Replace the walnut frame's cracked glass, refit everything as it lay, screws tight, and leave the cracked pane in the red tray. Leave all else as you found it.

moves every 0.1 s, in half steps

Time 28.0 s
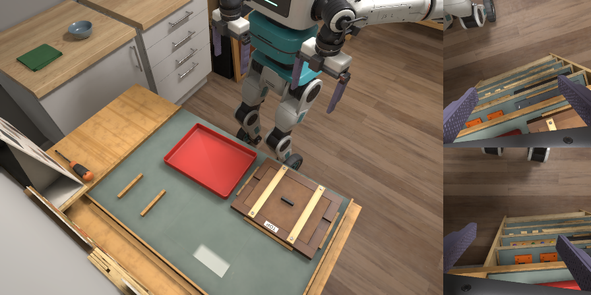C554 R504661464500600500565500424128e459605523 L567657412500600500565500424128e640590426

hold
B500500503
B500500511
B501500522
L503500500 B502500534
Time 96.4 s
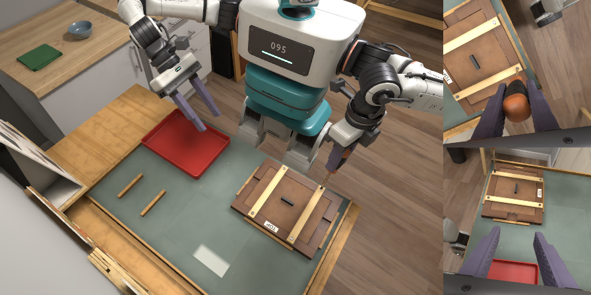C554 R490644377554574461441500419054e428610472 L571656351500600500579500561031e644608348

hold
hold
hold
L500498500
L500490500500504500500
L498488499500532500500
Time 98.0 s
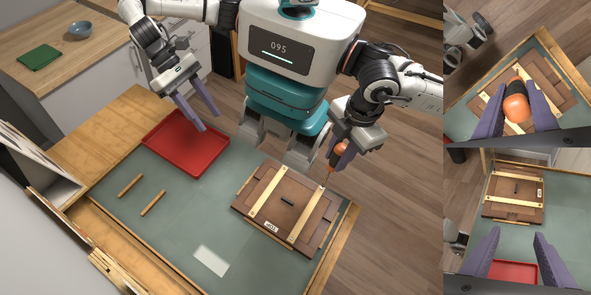C554 R490644377554574461441500419054e428610472 L570655351501600500528500404030e641610346

L502500501502606501500e502504501
L500500503500606500500
L499498502499604502500
L502498501499606502500
L503500500500606500500e503504500
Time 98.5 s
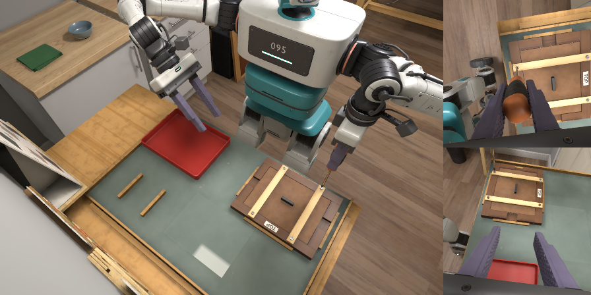C554 R490644377554574461441500419054e428610472 L571655352500600500433500426030e641612346

L502500501500606500500
L502500501500606500500
L503500500500606500500
L501500498500606500500e503504500
L500500500499606502500
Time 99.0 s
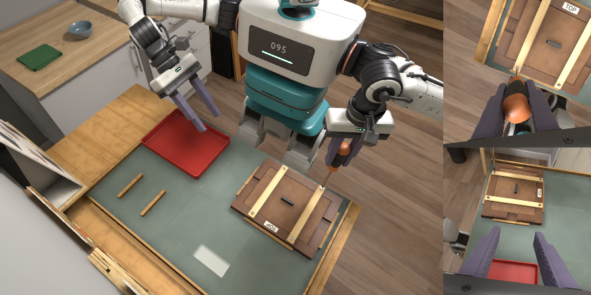C554 R490644377554574461441500419054e428610472 L571655352500600500402500518030e641613345

L502500501499606502500
L503500500500606500500
L501500498500598500500e500502500
L498506499500560500500
L500510500500516500500
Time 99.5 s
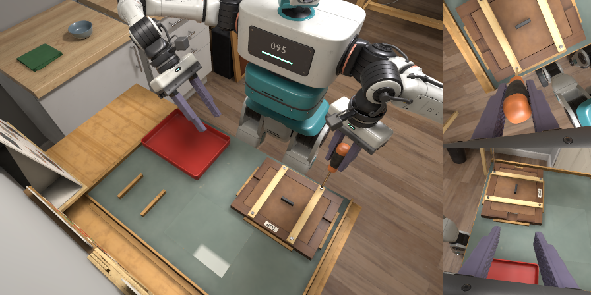C554 R490644377554574461441500419054e428610472 L571656352500600500442500581030e641614345

L502512501500484500500
L500508500500462500500
L499506502500428500500
L497506500500398500500
L497506500500386500500
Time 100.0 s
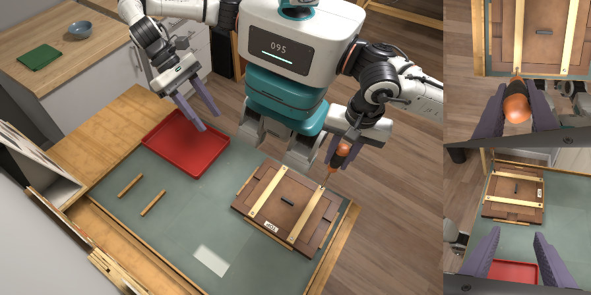C554 R490644377554574461441500419054e428610472 L571656352500600500405500532030e642614345

L497506500500382500500e503492502
L498506499500382500500
L498506499500382500500
L498506499500382500500
L498506499500382500500e505492503
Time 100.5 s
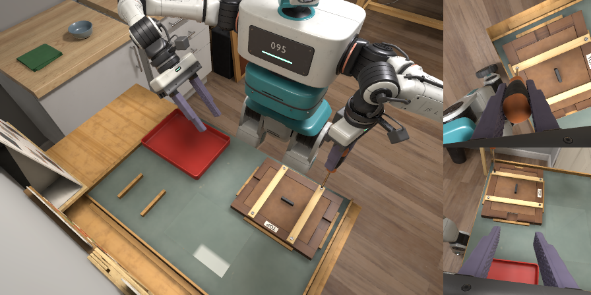C554 R490644377554574461441500419054e428610472 L570656352500600500430500429030e642613346

L498506499500382500500
L498506499500382500500
L500506497500382500500
L500506497502382501500
L500506497502382501500e504492505
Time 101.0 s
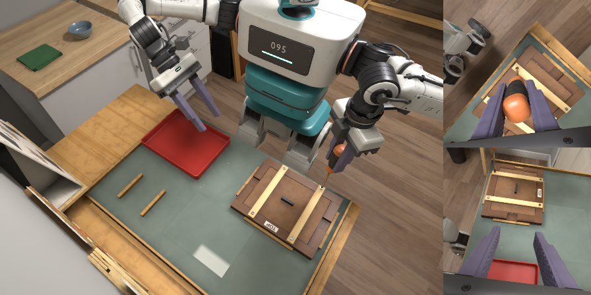C554 R490644377554574461441500419054e428610472 L570656351500600500533500406030e642612346

L500506497501382498500
L501506498500382500500
L503506500500382500500
L503506500502382501500
L501506498502384501500e505494506
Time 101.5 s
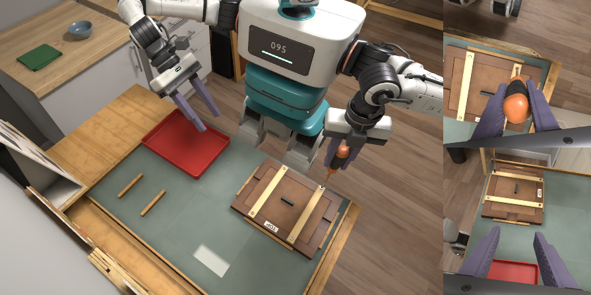C554 R490644377554574461441500419054e428610472 L571656351500600500599500488030e643610347

L501506498502384501500
L502506501500386500500
L502506501500412500500
L500506500502446501500
L500506500502472501500
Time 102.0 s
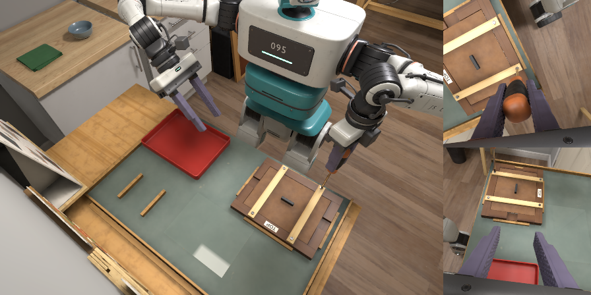C554 R490644377554574461441500419054e428610472 L571656351500600500579500561030e643609348

L500506500
hold
hold
L500498500
L500490500500506500500
L498488499500532500500
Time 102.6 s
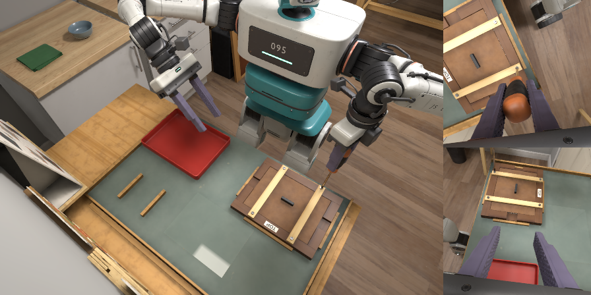C554 R490644377554574461441500419054e428610472 L571655351500600500581500558030e643609348

L497494500500564500500e498496499
L497498500500588500500
L497498500500600500500
L500500500500604500500
L500500500500606500500e498500499
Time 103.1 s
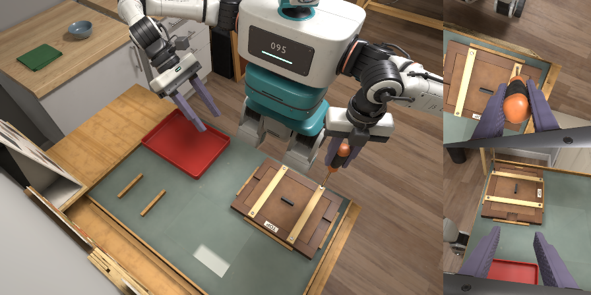C554 R490644377554574461441500419054e428610472 L571655351500600500596500474030e642610347

L499500502500606500500
L499500502500606500500
L499500502498606499500
L499500502498606499500
L499500502500606500500e501504498
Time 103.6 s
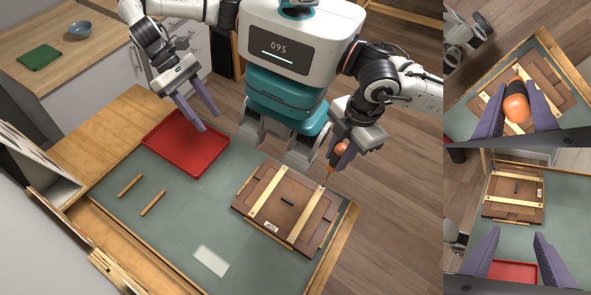C554 R490644377554574461441500419054e428610472 L570655351500600500528500404030e641611346

L500500503500606500500
L502498501500606500500
L502500501500606500500e503504500
L502500501500606500500
L502500501500606500500
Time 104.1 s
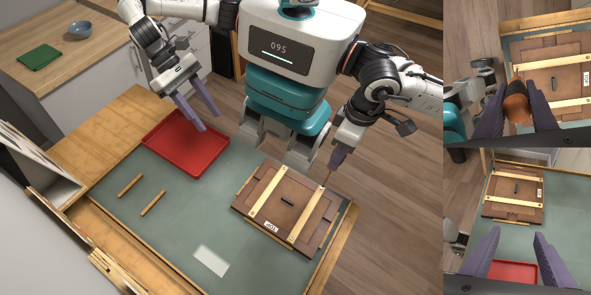C554 R490644377554574461441500419054e428610472 L571655352500600500433500426030e641612346

L502500501500606500500
L500500500499606502500e502502501
L500500500499606502500
L503500500500606500500
L503500500500606500500
